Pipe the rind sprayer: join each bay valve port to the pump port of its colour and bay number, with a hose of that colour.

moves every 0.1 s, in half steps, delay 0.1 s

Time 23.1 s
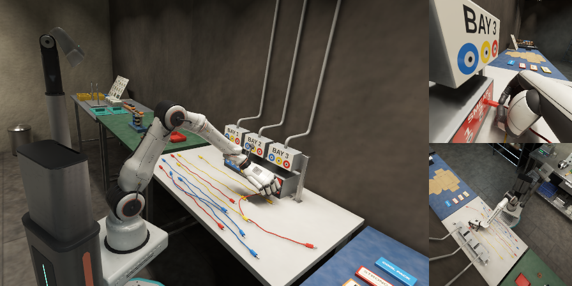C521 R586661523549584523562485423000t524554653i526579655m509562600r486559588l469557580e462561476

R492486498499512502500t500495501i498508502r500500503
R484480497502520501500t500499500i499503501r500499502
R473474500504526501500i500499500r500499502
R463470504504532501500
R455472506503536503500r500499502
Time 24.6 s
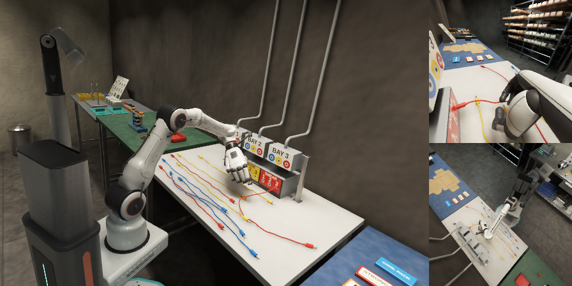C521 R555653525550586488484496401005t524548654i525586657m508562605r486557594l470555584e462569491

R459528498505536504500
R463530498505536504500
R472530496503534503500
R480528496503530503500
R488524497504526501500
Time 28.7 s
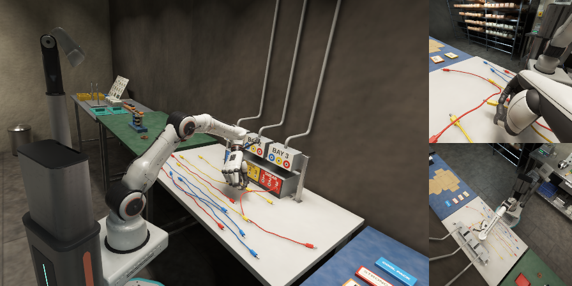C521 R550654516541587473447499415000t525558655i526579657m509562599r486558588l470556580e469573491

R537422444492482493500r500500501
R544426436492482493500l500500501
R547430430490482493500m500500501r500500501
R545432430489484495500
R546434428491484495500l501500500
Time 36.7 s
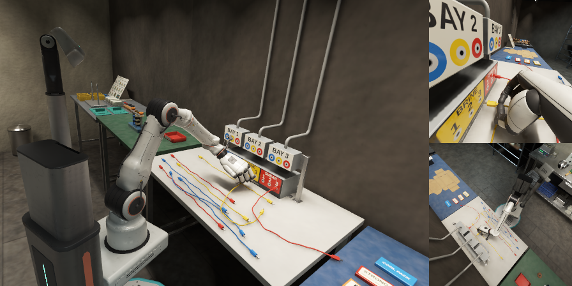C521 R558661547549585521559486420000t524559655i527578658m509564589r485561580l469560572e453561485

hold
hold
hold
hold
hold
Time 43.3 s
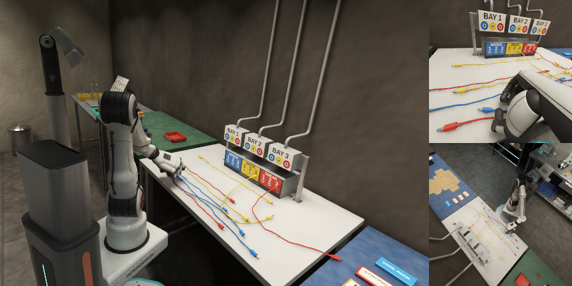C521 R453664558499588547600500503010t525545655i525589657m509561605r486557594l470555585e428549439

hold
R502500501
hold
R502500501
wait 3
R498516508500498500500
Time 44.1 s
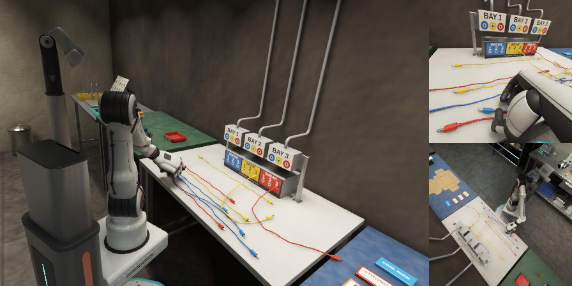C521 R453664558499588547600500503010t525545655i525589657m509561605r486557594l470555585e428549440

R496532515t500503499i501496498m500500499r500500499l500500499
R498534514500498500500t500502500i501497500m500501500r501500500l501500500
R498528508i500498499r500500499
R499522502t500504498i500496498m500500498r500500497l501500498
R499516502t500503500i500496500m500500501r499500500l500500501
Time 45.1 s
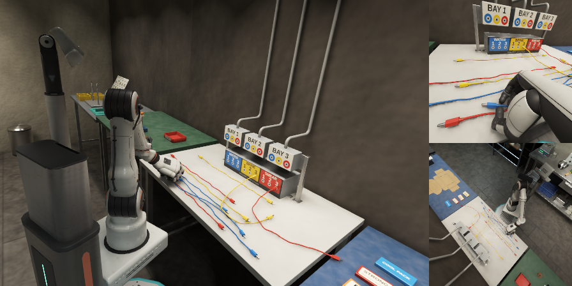C521 R452672562498588547600500504002t525548652i526580657m509562605r486557594l470555585e427549450

R501508498i500495500
R501498498i500495500
R502486499i501495500
R506470502i501495499
R510456503t500504500i501498499
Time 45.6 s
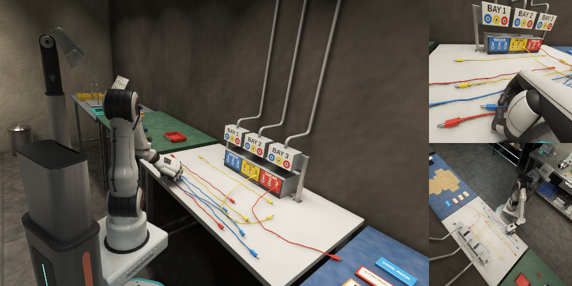C521 R452670562498588547600500504000t525546655i527574657m509562605r486557594l470555585e427549447

R514454502t501510498i501495497m500500496r500500497l500501497
R518460503t501514496i501491495m500499495r500500496l501500496
R514476502t501512495i501492495m500500495r500500496l501501496
R506492500t500509497i501495497m500500495r500500496l501501496
Rt500503499i500500499m500500496r500500496l501501497
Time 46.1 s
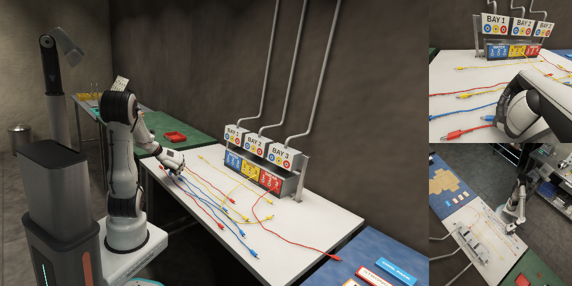C521 R456661562498588547600500504000t525554653i527569655m509562600r486557589l470556580e427549441

Rt499500500i500503501m500500496r500501496l500501497
R499500498t500499500i500503501m500500497r500500497
R493506490t500498500i500505501m499500500r499500500l501500500
R487512482t500496501i498510501m500500503r499500504l500499502
R485514479t500494501i498512501r500500506l500500505
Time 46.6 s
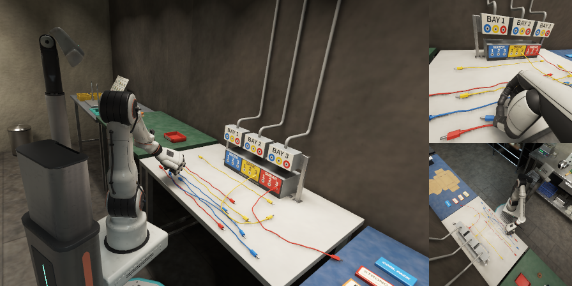C521 R454662561498588547600500504000t524552654i527576656m509562596r486557586l470557577e427549440

R489512482i498509500m500498506r500500504
R493508490t500498500m500498505r500500503l500500502
R499504496m500499504r500500503l500499502
Rm500501502r500500503
Rm500501502l501499502
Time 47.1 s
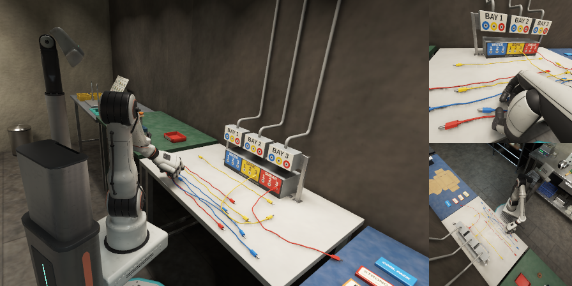C521 R452664558498588547600500504005t524547655i525587657m509560603r486557593l469556583e428549439

R499500504t500497500i500503500m500501502
R491502524500498500500m500501502l501499501
R485506546500496500500t500498500
R479508557500496500500
R479508557500496500500
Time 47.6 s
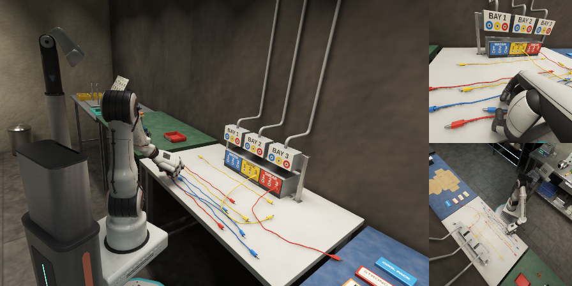C521 R450665565497588547600500506010t524545654i525590657m509561606r486557594l470555584e427549449

R479506557500496500500
R482508553502496501500
R488516534502496501500
R494522513
R499520502
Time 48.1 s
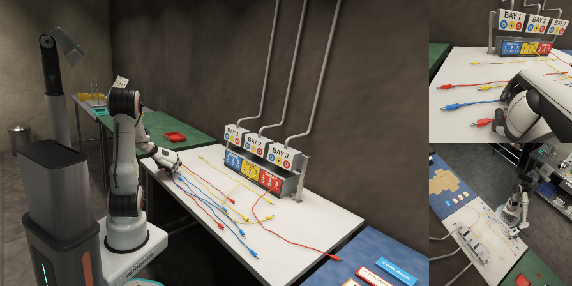C521 R445669578496589546600500509010t524545654i525590657m509561606r486557594l470555584e425550462

R501516496
R507508483
R511504468
R516504459i500499500
R517502457
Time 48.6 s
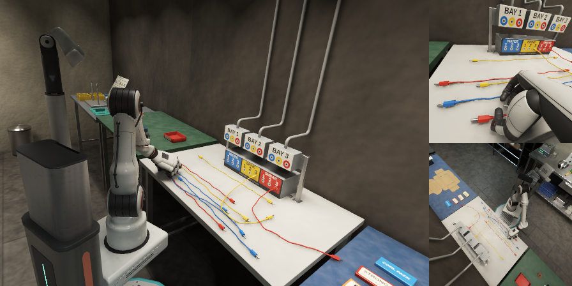C521 R446672574495588547600500509009t526545654i525590657m509561606r486557594l470555584e426550458

R517502457
R517504457t498502501i500497500
R516508459t498504501i500495500
R516512461i500495500
R512510472t497503500i500495500
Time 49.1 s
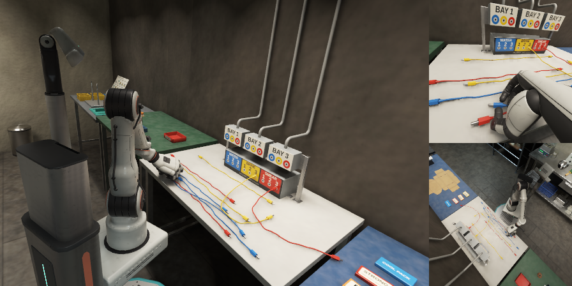C521 R450672564495588547600501509004t527548654i525586657m509561606r486557594l470555584e427549449

R506510485i501495500
Rt496502500i500495500
Rt497502501i501495500
Rt496498501i500495500
Ri500495500
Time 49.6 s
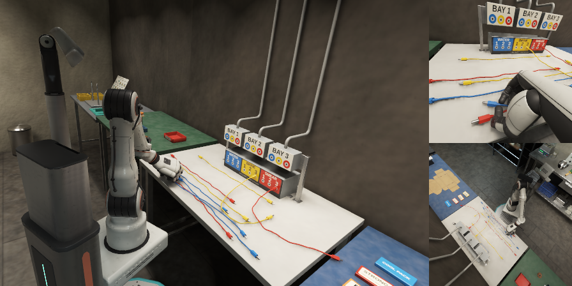C521 R450672562495588547600500509000t528550654i526578657m509561606r486557594l470555584e427549448

Ri500495500
R504508495t496500501i500499500
R502498494t497505499i501496498m499501498r500500498l500501499
R502484494t498510497i502493495m500499495r500500496l501500496
R505468497t499512495i502490494m500499495r500500496l501501496
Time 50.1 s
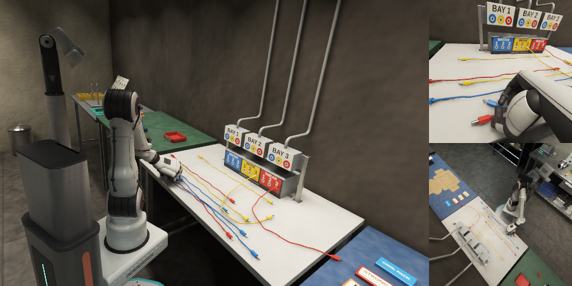C521 R451671562495588547600500509000t526552654i527574656m509562604r486557593l470556583e427549447

R510458501t500507497i501494497m500500495r500500496l501501496
R516454503t499504498i500496498m500500495r500500496l501501496
R520460504m500500496r500500496
R514476502t500505498m500500496r500501496l500501497
Rm500500496r500501496l500501497
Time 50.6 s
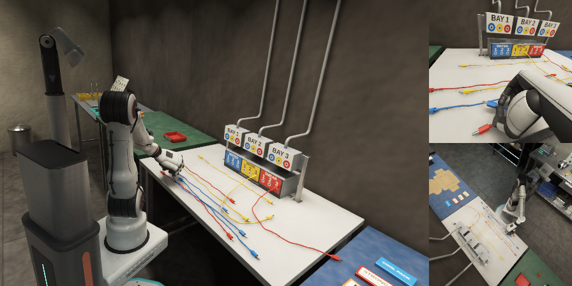C521 R454661562495588547600500509000t525552654i527574656m509561596r486557586l470557577e427549439

Rm500500496r500501496l500501497
Rm500501496r499501497l500501497
Rr499501497
Rm500502498r499502498l500501499
R509494505500502500500t500507497i501493497r500502499
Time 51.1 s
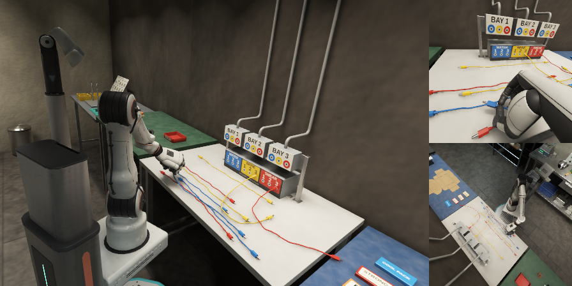C521 R454661562496588547600500509000t525553654i527574656m509562590r486558581l469559573e427549439

R527486516501508498500t501511495i502490494m500501500r500502500
R547478526501516498500t501512495i502489494r500502500
R564472529499526496500t501513494i502488493
R580468527500532494500r499501499
R589472517502536494500t501516492i503485491m500500499
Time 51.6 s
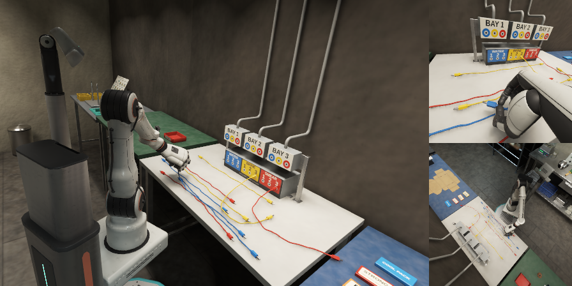C521 R466656568504589546600498495000t525553654i527574657m509564590r486561580l469559572e427549449

R596478507502538492500t502518491i504483490
R601486502500538492500t502519491i504482489
R601492502500538492500t502520490i504482488m500500501
R603498503500536492500t502521489i504481487m500500502r500500501l501499501
R605502505500536492500t503521488i505480486
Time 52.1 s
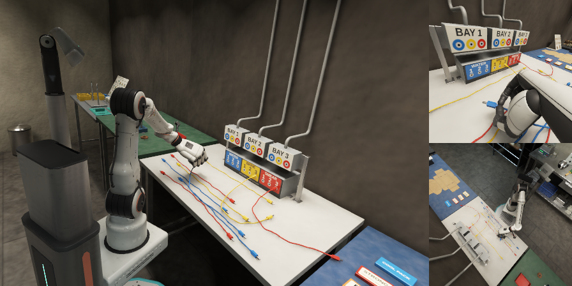C521 R494652570523588542592494462000t525554655i527574657m509564589r485561580l469559572e430551465

R608506508500536492500t503522488r500499501
R605512512501534490500i505479486
R604516514501534490500
R597520516500534492500t503523487i505478485
R583526516502532492500t503524486i505477484r500501499
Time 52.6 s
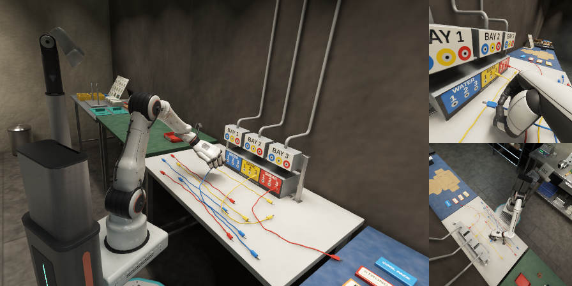C521 R523655573540586531575489435000t525554655i526574657m509563590r486560581l469558573e441559487

R563528514502528492500
R539524509500522494500t503525485i505476483l500501500
R521518506500516494500
R508510502501508496500t504526485i506475482m500500499r500500499
Rl500500499
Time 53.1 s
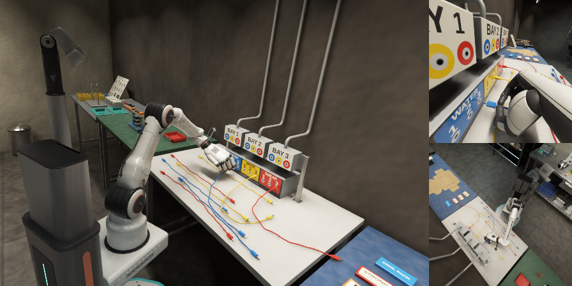C521 R536661575550584521559486420000t525554655i527574658m509564591r486561581l469559573e447569499

Rt503522488i505479486m500501498r500501498l500501498
R501498498t502518490i504483488m500501497r500501497l500501497
R502496501t502514493i503487492r499502497l500501498
R501492502m500500499r499501499l501500500
R501490504m500500501r500500501
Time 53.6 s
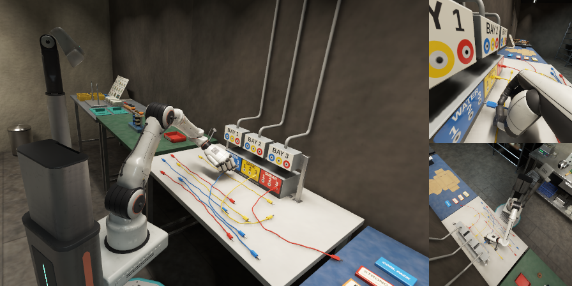C521 R536661576550584522559486420000t525554656i526574658m510564587r485562577l468561570e447569499

R503494505
R505498504
R508500502
R508498502
R504498501
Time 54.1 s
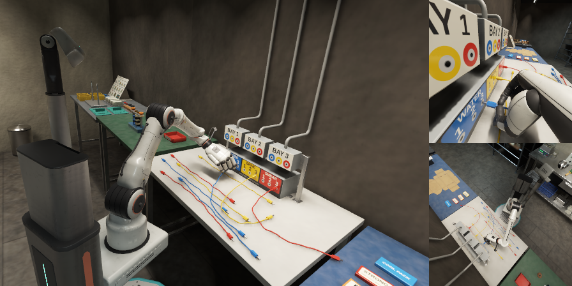C521 R538660577550584522559486420000t525554656i526574658m510564588r486562579l468560571e448570500

hold
hold
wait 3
R499496498
hold
R501498498
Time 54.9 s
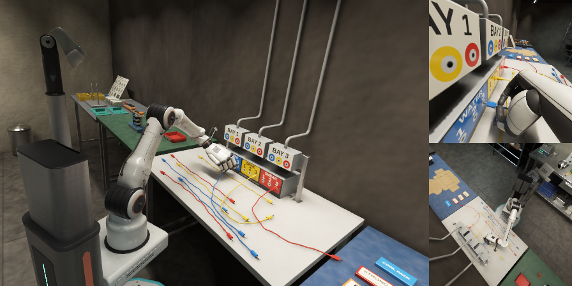C521 R538660577550584522559486420000t525554656i526574658m510564588r486562579l468560571e448569500

hold
hold
hold
R504500501
R508500507
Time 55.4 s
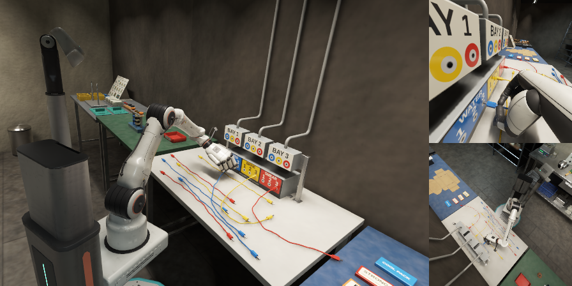C521 R538660577550584522559486420000t524554656i526574658m510564588r486562579l468560571e448570501

R513500512t502515492i503485490m500500501l501499501
R518498516t503517491i504483489
R524498517t504520489i504480487
R525496520t504522487i504478485
R525498520t505525486i505476483
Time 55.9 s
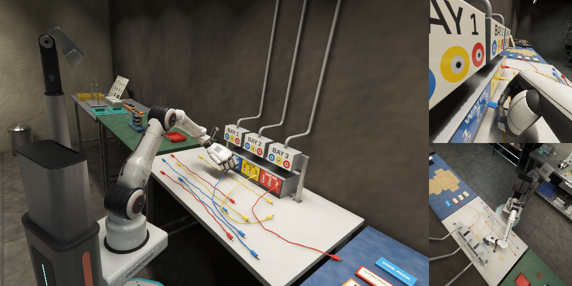C521 R540660579550584521558486420000t523554655i526574658m510564589r486562579l469559572e450572503

Rt506527484i506474481
hold
hold
R512502508t505524486i505477483m500499501r500499501l500500501
R505502504t504513492i503490491m500497505r500496504l501499502
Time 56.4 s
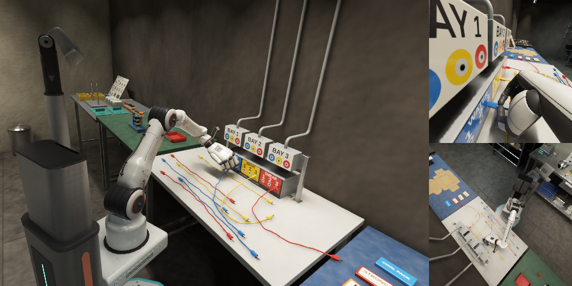C521 R541660580550584522558486420000t522554655i526574658m510564589r486561579l469559572e450572503

R502502501t503499498i500505498m499499509r500496511l501497507
R500498500499498502500t501494500i498511500m499500508r500498508l501497511
R493486496499492502500t501492501i497511501m500500509r500499505
R481476493499484502500i497510501m500500503r500500503l501499505
R464470496499476504500t500498500i499502500m500500503r500500503
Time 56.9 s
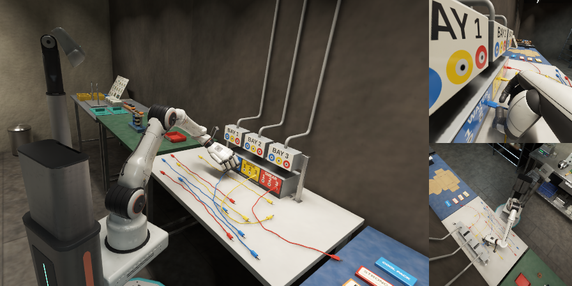C521 R539658580548584525564486424006t525548655i525587657m509562602r486557590l469555584e448569499

R449466502499470504500i500499500m500500503r500500503
R434470506501466504500t500501500m500500503r500500503
R424476509500466506500i500498500m500500503
R420484510498466506500
R420492510498464506500
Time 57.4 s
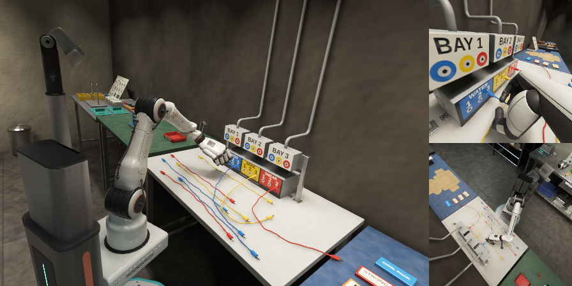C521 R520651583535586537584488447005t525548655i525586657m509562605r486557594l470555584e439558484

R421500506498464506500
R421504506500464506500
R422508504500464508500
R422512502500464508500
R421514500500464506500
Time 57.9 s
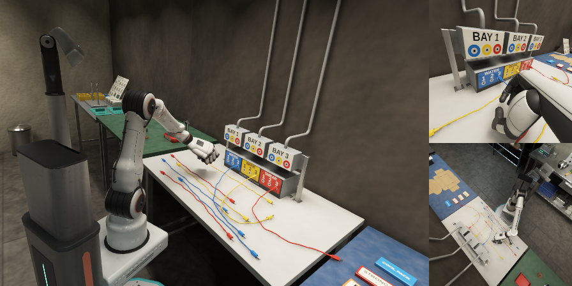C521 R498653586517588545597492478005t525548655i525586657m509562605r486557594l470555584e433552472

R419516499498462506500
R418516501498462506500
R420518504500464506500
R421520506500464508500
R427520508498464508500
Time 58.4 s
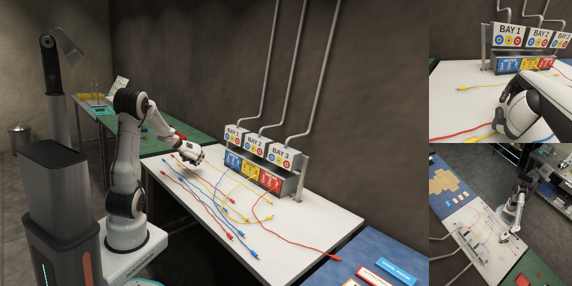C521 R474659587498588547599496512005t525548655i525586657m509562605r486557594l470555584e429550463

R440520507498468506500
R456518508500472506500
R474518505501478504500
R488516505499484504500
R498510501499490502500
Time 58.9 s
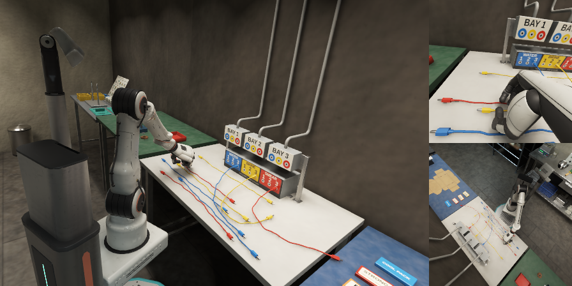C521 R462664589484589543594500535005t525548655i525586657m509562605r486557594l470555584e429550462

hold
hold
hold
R498514508
R495528517
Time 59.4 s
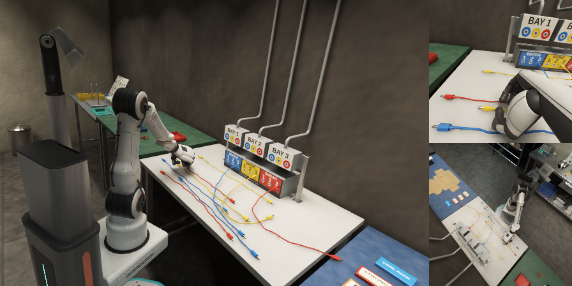C521 R462665590483588543593500537005t525548655i525586657m509562605r486557594l470555584e430550464

R494532515
R496526507t500502500i501496500
R498520501t500504500i501494500
R498514499t500504500i501494500
R498508499t499504500i500495500
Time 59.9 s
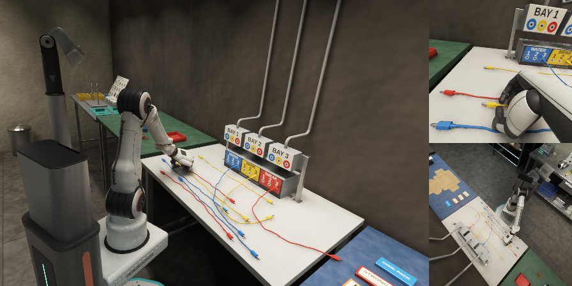C521 R461672592483588544593500537000t525551654i526580657m509562605r486557594l470555584e430552470

Rt499503500i500495500
R501508498t499503500i500495500
Rt499503501i500495500
Rt499499500i500499500
R499506498t500504498i501495497m500500498r500500498l500501499
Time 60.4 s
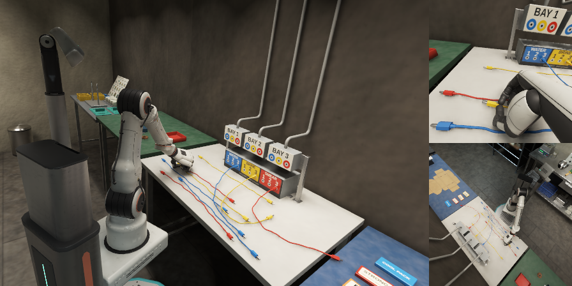C521 R461672593483588544593500537000t525554655i526576657m509562605r486557594l470555584e430552470

R499498498t500508496i502491495m500499495r500500496l501501497
R499484498499498502500t500511495i502488494r500500496l501501496
R501466496t501511495m500500495r500500496l501501496
R506454493500500500500t501509496i502492495m500500495r500500496l501501496
R510452488t500507497i501494497m500500496r500500496l500501497
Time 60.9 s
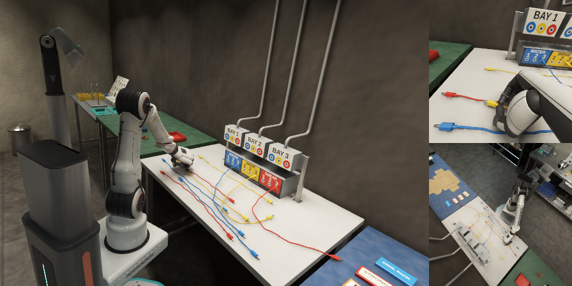C521 R461666592482588543593500537000t525554654i526575656m509562598r486557588l470557579e430551465

R510458486t500505498i501496498m500500496r500501496l500500497
R507474490t500504498m500500496r500501496l500501497
Rm500501497r499501497
Rt500504498r499502499l500501499
hold
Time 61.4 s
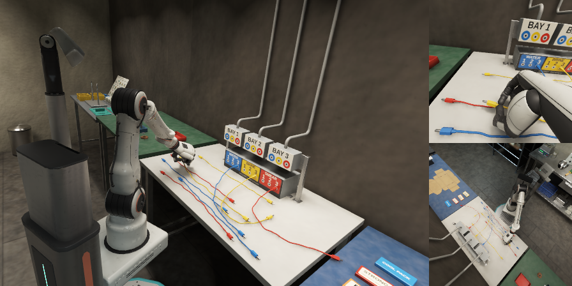C521 R463660590482588543593500537000t525554654i527575657m509562593r486558583l470558575e429550461

R502498501m500500501r500501501l500499501
R516488509500504500500m500500503r500500502l501499502
R536476521501510498500m500500504r500499503l501499503
R554462530499514496500m499500504
R566454532499520496500r500500502l500500502
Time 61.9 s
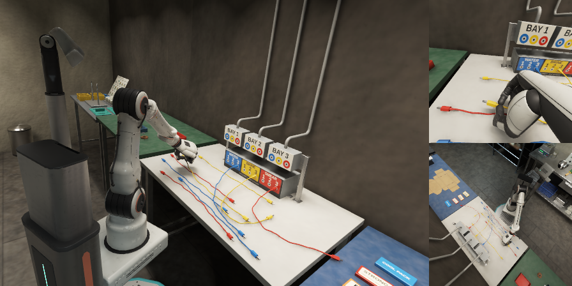C521 R470656595486589544595499531000t525554654i527575657m509562597r486558586l470557578e430550464

R575450522500526494500m500500502
R579452508500530494500r500500501
R577460485500534492500r500499501l501499501
R573470463501536490500m500500501r500499501
R566480444501536490500m500500502r500500501l501500501
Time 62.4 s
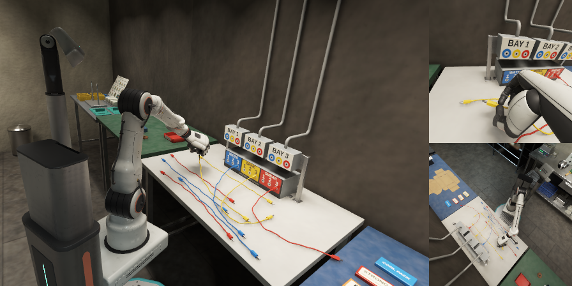C521 R491645594504589545600494504000t525554654i527575657m509562599r486558588l470556580e432551468

R565488434498536491500r500500501
R565496425498536491500
R567502426498536491500l500500501
R571504427498536491500
R574508430498536491500
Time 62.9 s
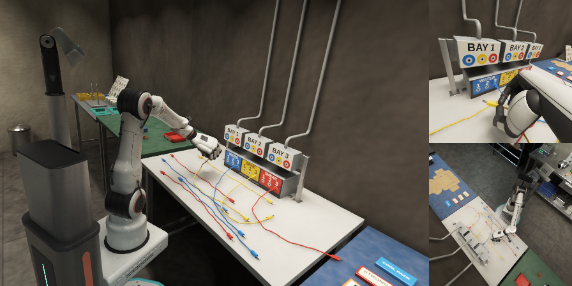C521 R511644575523589540595488471000t525554654i527575657m509562600r486558589l469556581e433551466

R577510437498534491500
R579514442498534491500
R584516447498536491500
R585522452498538491500
R584530462499538489500
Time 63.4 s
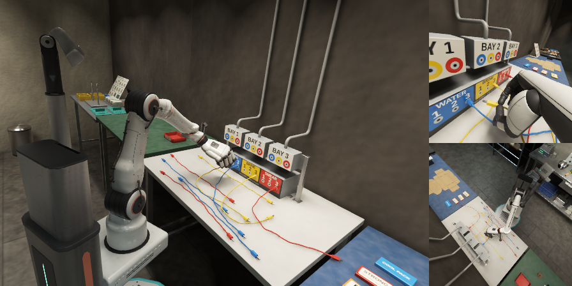C521 R533648560540587528580482443000t525554654i527575657m509562600r486558589l469556581e439554474

R577536470499534489500
R564540481498532491500
R551540490498528491500
R534536499498522493500
R520528504499516496500
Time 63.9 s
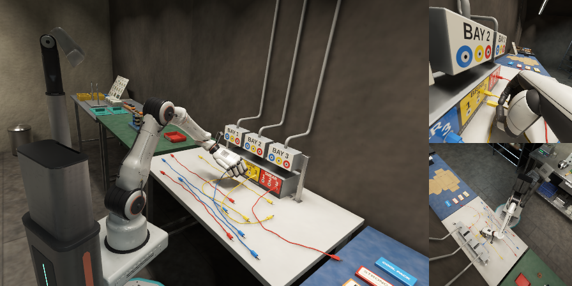C521 R550659555551585515560477424000t525554654i527575657m509562600r486558589l469556581e450563490

R510516503
R504504499501502498500
hold
R499498498
Rl501500499
R501498502m500500499r500500499
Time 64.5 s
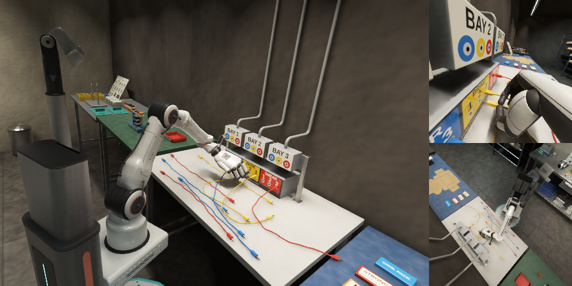C521 R551661555553584513557476422000t525554654i527575657m509562600r486558589l470556581e452565493

R504496507
R508496509
R510498507
hold
R502498501
